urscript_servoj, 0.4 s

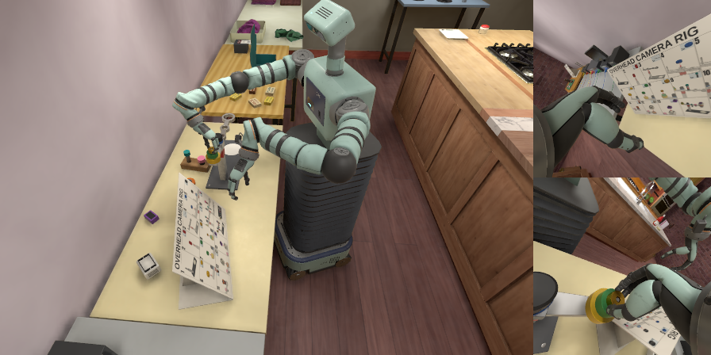R joints 86 18 -53 43 145 -114 -45, 532 14 1037, 0 0 -100, -58 82 0, 23, tips 13 20 105, 18 55 105, 3 55 106. L joints 83 76 -71 120 102 -119 139, 476 299 1069, -5 5 -100, -77 -64 1, 59, tips 13 -3 105, 18 -75 105, 3 -75 106. Torso joints 290. Base. Camera 571 947 1762, -20 -68 -70, -96 28 -1
servoj([1.4968, 0.3112, -0.9203, 0.7542, 2.5252, -1.9974, -0.7939]) # right
rq_move(182) # right
set_thumb([0.013, 0.020, 0.105]) # right
set_index([0.018, 0.055, 0.105]) # right
set_middle([0.003, 0.055, 0.106]) # right
servoj([1.4408, 1.3273, -1.2403, 2.0872, 1.7826, -2.0719, 2.4257]) # left
rq_move(68) # left
set_thumb([0.013, -0.003, 0.105]) # left
set_index([0.018, -0.075, 0.105]) # left
set_middle([0.003, -0.075, 0.106]) # left
set_torso([0.290])
set_base([0.000, 0.000, 0.0000])

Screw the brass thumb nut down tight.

servoj([1.3847, 0.5921, -1.0192, 1.3657, 1.9848, -1.3194, -0.0346]) # right
rq_move(241) # right
set_thumb([0.018, 0.063, 0.083]) # right
set_index([0.017, 0.029, 0.093]) # right
set_middle([0.004, 0.039, 0.098]) # right
servoj([1.4380, 1.3253, -1.2392, 2.0810, 1.7792, -2.0684, 2.4195]) # left
rq_move(67) # left
set_base([0.000, 0.000, 0.0006])
